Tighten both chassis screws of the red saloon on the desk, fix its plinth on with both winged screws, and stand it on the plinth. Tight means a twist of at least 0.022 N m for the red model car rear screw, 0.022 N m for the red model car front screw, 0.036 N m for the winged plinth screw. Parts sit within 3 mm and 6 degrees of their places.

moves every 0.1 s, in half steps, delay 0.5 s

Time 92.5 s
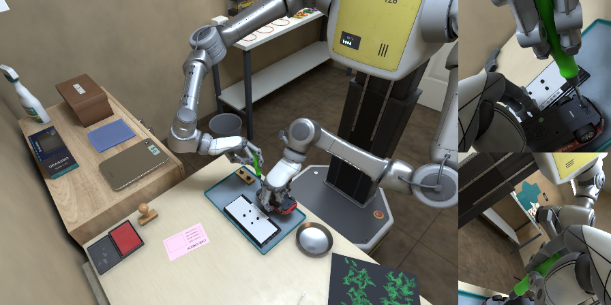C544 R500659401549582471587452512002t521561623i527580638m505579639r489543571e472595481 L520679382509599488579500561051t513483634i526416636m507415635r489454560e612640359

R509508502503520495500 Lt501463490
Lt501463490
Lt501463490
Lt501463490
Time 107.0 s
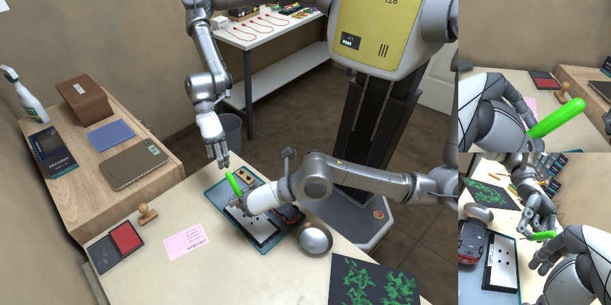C544 R477654407504599487517486402048t514524634i525588636m507589636r489543571e465574519 L488660372455570555578501563005t517465622i519436623m507452568r489454560e619639356

L451546487457498463500t499488496e388454533
L455552488462498468500t499488496e397460548
L470562493472498479500t499488496e428480550
L487564496484500489500t499488496
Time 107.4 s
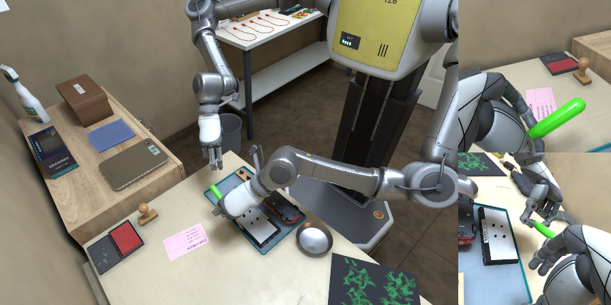C544 R474658412500600500495500400048t514524634i525588636m507589636r489543571e467582521 L478670368476593529577500564005t517465622i519436623m507452568r489454560e598632357

L498554498t499488496
L502538500t499488496
R504498499 Lt499488496
L504506501t499488496
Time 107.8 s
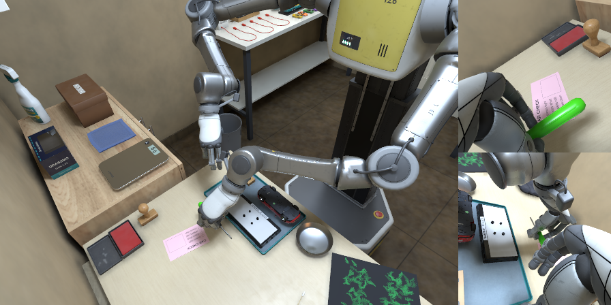C544 R474658412500600500495500400048t514524634i525588636m507589636r489543571e467582521 L469681364498600503576500564005t517465622i519436623m507452568r489454560e579625365

Lt499488496
Lt499488496
L502496502t499488496
Lt499488496
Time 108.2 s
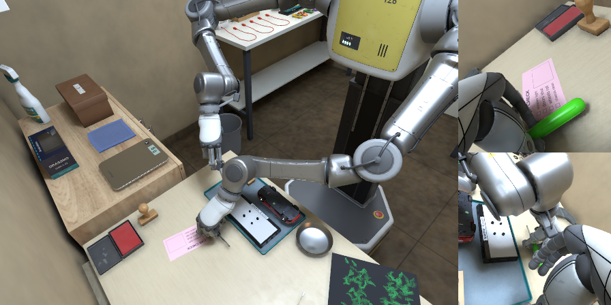C544 R474658412500600500495500400048t514524634i525588636m507589636r489543571e467582521 L469690364500600500577500564005t517465622i519436623m507452568r489454560e577626368

R504498499 Lt499488496
Lt499488496
Lt499488496
Lt499488496
Lt499488496
Rt499495501i501496500m500496500 Lt499489496i502510496
Rt498489501i501500500m500500499 Lt499495498i501505498
Rt498487500i500504500m500504500 Lt500501500i500501500
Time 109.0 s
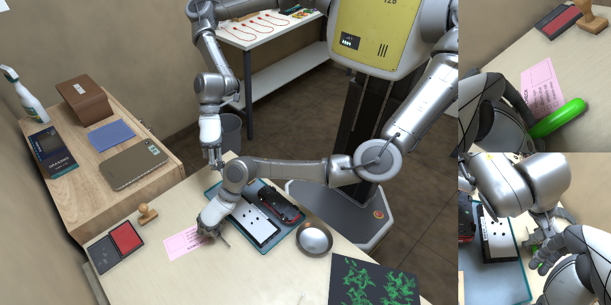C544 R474659412500600500495500400048t514524634i525588636m507589636r489543571e467582521 L469690364499600500577501564005t517465622i519436623m507452568r489454560e577626369

Rt498487500i500509500m500509500 Li500499500
Rt498488499i500511499m500510500
Rt498489500i500511500m500511500 Lt500500499i500499500
Rt498489500i500511500m500511500 Lt500501500i500499500
Rt499491500i500508500m500508500 Lt499504500i499496500
Rm500505500 Li499496499
Lt500502500i499496500m500501505r500502505
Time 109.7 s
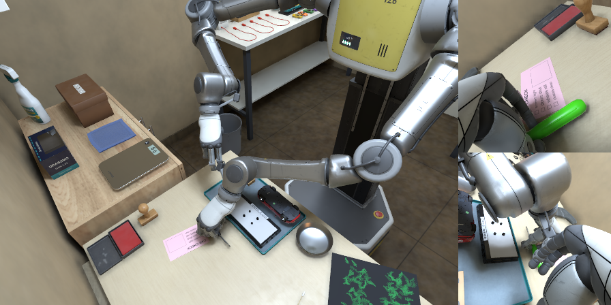C544 R474659412500600500495500400067t512509634i526593636m507593636r489543571e467582521 L469690364499600500577501564008t517467622i519435624m507452568r489454560e577626369

Lt500499500m500501506r500503507
L502484500t500499500m500500507r500502508
L504462499m500500507r500501506
L517446495m500500506r500500504
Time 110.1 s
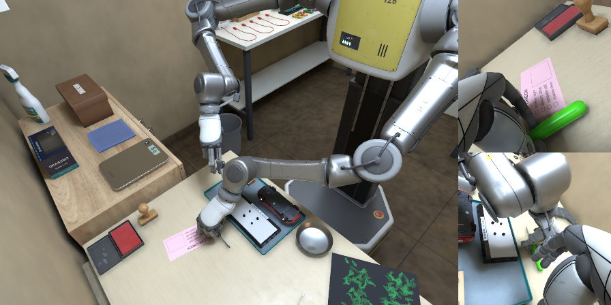C544 R474658412500600500495500400093t510496634i526606636m507605635r489543571e467582521 L469690364499600500577501564012t516470622i518432624m507452568r489454560e577626369

R504498499 L541444488
L569462479500498498500r500500501e556506449
L592482471r500500501e576514447
L604498467e591520451
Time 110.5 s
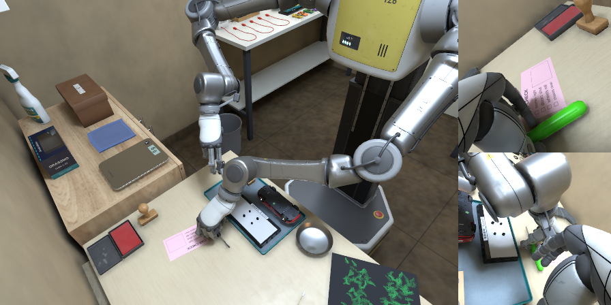C544 R474659412500600500495500400095t509495634i526606635m507607636r489543571e467582521 L469688364499600500577501564013t516470622i518429624m507452575r489457568e577626368

L608502466502498500500m500500501e596518456
L606504466e596514460
L604504467e593508464
L588512471500498498500e579508475
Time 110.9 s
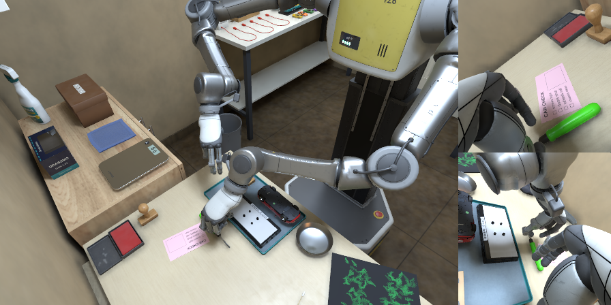C544 R474659412500600500495500400095t509495634i526606635m507607636r489543571e467582521 L478679361499600499576501565013t516470622i518429624m507453579r489457571e589627358

L567526479e559508487
L541536488
L517536495
L504526499
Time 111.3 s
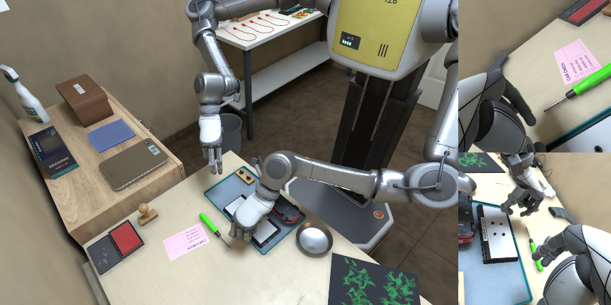C544 R474658412500600500495500400095t509495634i526606635m507607636r489543571e467582521 L497679355499600500576501565013t516470622i518429624m507453580r489457571e604630351

hold
hold
hold
L497500507
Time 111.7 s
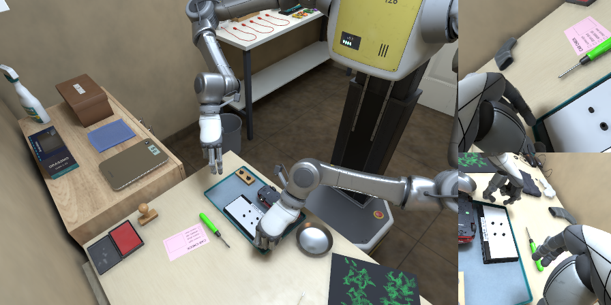C544 R474658411500600500495500400095t509495634i526606635m507607636r489543571e467582521 L511685350499600500575501566013t516470622i518429624m507453580r489457571e618633348

L492500514
L490500522
L489498528
L488498535
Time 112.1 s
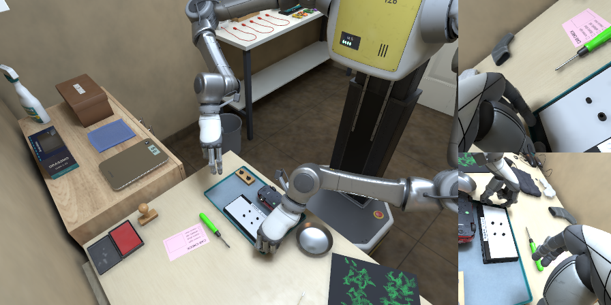C544 R474659411500600500495500400095t509495634i526606635m507607636r489543571e467582521 L511687350500600500575500566013t516470622i518429624m507453580r489457571e618633349

L487498537
L485498539
L487498539
L488498537e478502512
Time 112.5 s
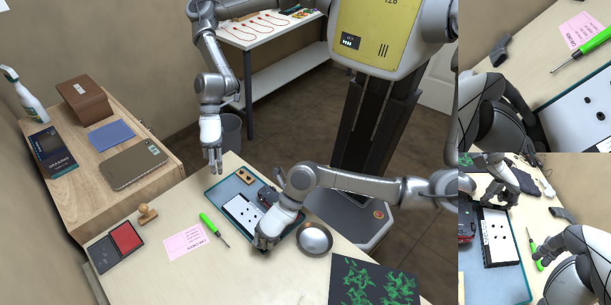C544 R474659411500600500495500400095t509495634i526606635m507607636r489543571e467582521 L509688354500600500575500566013t516470622i518429624m507453580r489457571e616635351

L489498530
L492496524
L495496517
L497492507
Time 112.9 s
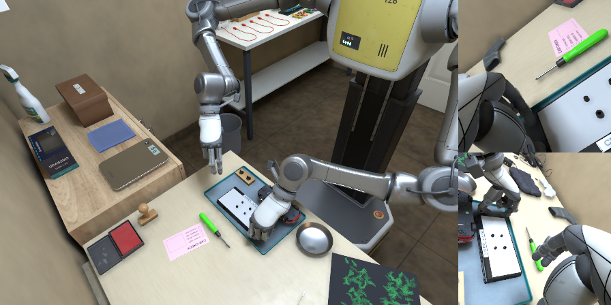C544 R474659412500600500495500400095t509495634i526606635m507607636r489543571e467582521 L506688361500600500575500566013t516470622i518429624m507453580r489457571e613636354

L499486494
L504468487
L512450486502500502500
L522438486516496507500
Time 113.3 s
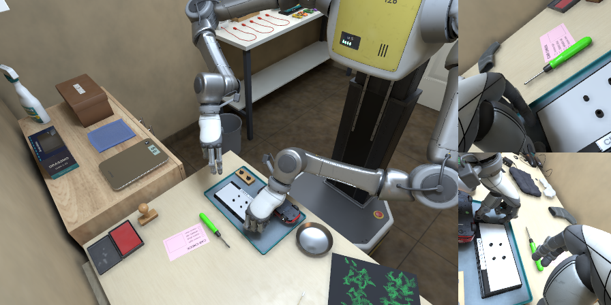C544 R474659412500600500495500400095t509495634i526606635m507607636r489543571e467582521 L504687367500600500575500566013t516470622i518429624m507453580r489457571e608637357

L528438487530492517500e548492473
L532448488543488525500
L533462492552486529500
L534474496556484530500
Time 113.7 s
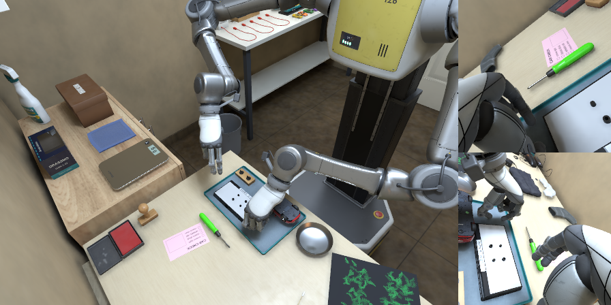C544 R474659412500600500495500400095t509495634i526606635m507607636r489543571e467582521 L504681365499600500575500566013t516470622i518429624m507453580r489457571e609636355

R504500497500502500500 L532480498556484530500
R508506490500514500500 L530484498556484530500
R516514479500528500500 L531488500556484530500
R526524467500542500500 L531490502554484531500e573520529
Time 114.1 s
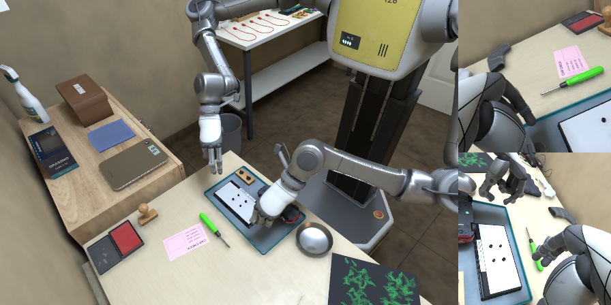C544 R474659412500600500495500400095t509495634i526606635m507607636r489543571e467582521 L509671364483595527570492571013t516470622i518429624m507453580r489457571e622636351

R530528456498552502500 L531490502554484531500e569518532
R534530451498560502500 L529492503556484530500e561516535
R535532449496564503500 L527492505557484532500e556514538
R534530453498560502500 L528492507554484531500e551512535
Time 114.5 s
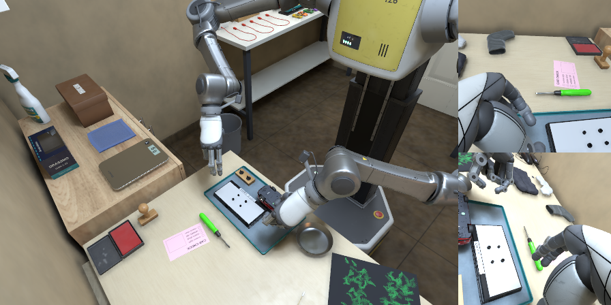C544 R476660409500600500485500401095t509495634i526606635m507607636r489543571e468587519 L514666365460571558565477572013t516470622i518429624m507453580r489457571e640641356

R531526458498552502500 L526492507552484529500e544508528
R522520467498540502500 L522494508547486526500e536502518
R518516478498530502500 L518494509541488523500e528496507
R510508490500516502500 L516494507532490519500
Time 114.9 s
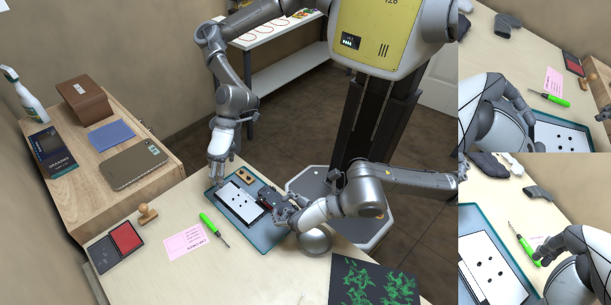C544 R482666400500600499447499415095t509495634i526606635m507607636r489543571e474607508 L519663367441533574564463568013t516470622i518429624m507453580r489457571e653645363

L511496506525492514500
R500498500
L503498504504500501500
hold
